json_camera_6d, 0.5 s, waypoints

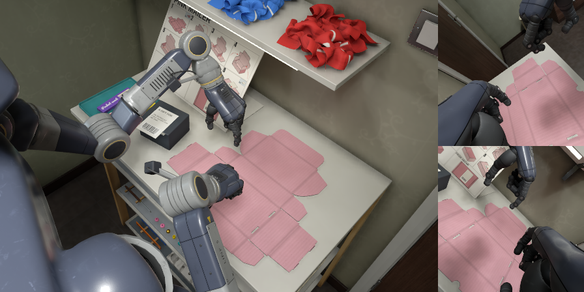R -3 115 879, 3 57 82, 54 -70 47, 29, tips 16 16 107, 16 78 108, 6 43 74, -10 40 66, -22 39 60. L 12 -32 988, -4 65 76, -76 -51 40, 49, tips 15 -3 124, 16 -91 125, 6 -44 74, -10 -40 66, -21 -39 59. Base. Camera 925, 4 -65 -76
{"right": {"position": [-0.003, 0.115, 0.879], "rotation": [-0.838, -0.431, 0.334, 0.544, -0.697, 0.466], "gripper": 0.029, "thumb": [0.016, 0.016, 0.107], "index": [0.016, 0.078, 0.108], "middle": [0.006, 0.043, 0.074], "ring": [-0.010, 0.040, 0.066], "little": [-0.022, 0.039, 0.060]}, "left": {"position": [0.012, -0.032, 0.988], "rotation": [-0.645, 0.562, -0.518, -0.763, -0.512, 0.396], "gripper": 0.049, "thumb": [0.015, -0.003, 0.124], "index": [0.016, -0.091, 0.125], "middle": [0.006, -0.044, 0.074], "ring": [-0.010, -0.040, 0.066], "little": [-0.021, -0.039, 0.059]}, "base": [0.000, 0.000, 0.000]}

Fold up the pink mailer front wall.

{"right": {"position": [-0.009, 0.195, 0.972], "rotation": [-0.838, -0.431, 0.334, 0.545, -0.697, 0.467], "gripper": 0.029, "thumb": [0.016, 0.016, 0.107], "index": [0.016, 0.078, 0.108], "middle": [0.006, 0.044, 0.074], "ring": [-0.010, 0.040, 0.066], "little": [-0.021, 0.039, 0.060]}, "left": {"position": [0.007, 0.048, 1.081], "rotation": [-0.645, 0.562, -0.518, -0.763, -0.511, 0.395], "gripper": 0.049, "thumb": [0.015, -0.003, 0.124], "index": [0.016, -0.091, 0.125], "middle": [0.006, -0.044, 0.074], "ring": [-0.010, -0.041, 0.067], "little": [-0.020, -0.038, 0.060]}, "base": [0.000, 0.000, 0.000]}
